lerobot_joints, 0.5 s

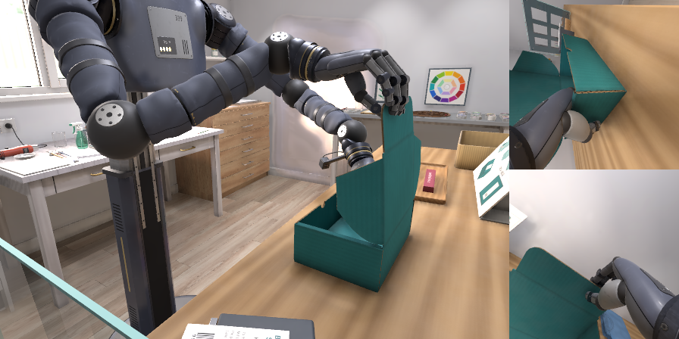R joints 44 15 -52 101 -17 -73 57, 654 -43 1137, 61 -3 -79, 79 -3 61, 4, tips 15 35 125, 21 53 126, 4 54 125, -13 52 122, -28 59 109. L joints 43 31 -65 73 72 -29 -78, 623 116 874, 61 3 -80, -1 100 3, 3, tips 13 -39 122, 22 -57 124, 3 -58 124, -12 -59 121, -27 -59 110. Torso joints 835. Base. Camera 755 -585 1195, -54 79 -29, 83 56 -2
{"right_j1.pos": 43.8, "right_j2.pos": 14.7, "right_j3.pos": -51.5, "right_j4.pos": 101.1, "right_j5.pos": -17.1, "right_j6.pos": -73.2, "right_j7.pos": 57.3, "right_grip.pos": 4, "right_thumb_x.pos": 15.4, "right_thumb_y.pos": 35.0, "right_thumb_z.pos": 125.0, "right_index_x.pos": 21.3, "right_index_y.pos": 53.3, "right_index_z.pos": 125.8, "right_middle_x.pos": 3.6, "right_middle_y.pos": 54.5, "right_middle_z.pos": 125.2, "right_ring_x.pos": -12.9, "right_ring_y.pos": 52.4, "right_ring_z.pos": 122.4, "right_little_x.pos": -27.6, "right_little_y.pos": 58.7, "right_little_z.pos": 109.5, "left_j1.pos": 42.6, "left_j2.pos": 31.5, "left_j3.pos": -65.1, "left_j4.pos": 73.2, "left_j5.pos": 72.2, "left_j6.pos": -29.0, "left_j7.pos": -78.1, "left_grip.pos": 4, "left_thumb_x.pos": 13.1, "left_thumb_y.pos": -39.5, "left_thumb_z.pos": 122.1, "left_index_x.pos": 22.5, "left_index_y.pos": -57.3, "left_index_z.pos": 123.6, "left_middle_x.pos": 3.3, "left_middle_y.pos": -58.4, "left_middle_z.pos": 123.7, "left_ring_x.pos": -12.2, "left_ring_y.pos": -58.8, "left_ring_z.pos": 120.6, "left_little_x.pos": -27.3, "left_little_y.pos": -58.8, "left_little_z.pos": 109.6, "t1.pos": 835.2, "forward.pos": 0.0, "left.pos": 0.0, "turn_left.pos": 0.0}

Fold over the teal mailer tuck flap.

{"right_j1.pos": 35.3, "right_j2.pos": 17.7, "right_j3.pos": -57.8, "right_j4.pos": 100.7, "right_j5.pos": -47.8, "right_j6.pos": -62.8, "right_j7.pos": 76.5, "right_grip.pos": 0, "right_thumb_x.pos": 20.3, "right_thumb_y.pos": 75.0, "right_thumb_z.pos": 102.7, "right_index_x.pos": 19.1, "right_index_y.pos": 34.1, "right_index_z.pos": 115.2, "right_middle_x.pos": 4.8, "right_middle_y.pos": 42.1, "right_middle_z.pos": 119.8, "right_ring_x.pos": -12.0, "right_ring_y.pos": 45.4, "right_ring_z.pos": 119.3, "right_little_x.pos": -27.0, "right_little_y.pos": 54.7, "right_little_z.pos": 108.5, "left_j1.pos": 42.5, "left_j2.pos": 30.2, "left_j3.pos": -65.4, "left_j4.pos": 70.3, "left_j5.pos": 74.6, "left_j6.pos": -29.1, "left_j7.pos": -80.7, "left_grip.pos": 0, "left_thumb_x.pos": 20.6, "left_thumb_y.pos": -71.9, "left_thumb_z.pos": 104.5, "left_index_x.pos": 20.4, "left_index_y.pos": -41.9, "left_index_z.pos": 116.9, "left_middle_x.pos": 4.1, "left_middle_y.pos": -50.4, "left_middle_z.pos": 120.4, "left_ring_x.pos": -11.9, "left_ring_y.pos": -55.3, "left_ring_z.pos": 119.7, "left_little_x.pos": -27.2, "left_little_y.pos": -57.9, "left_little_z.pos": 109.4, "t1.pos": 834.4, "forward.pos": -0.1, "left.pos": 0.0, "turn_left.pos": 0.0}
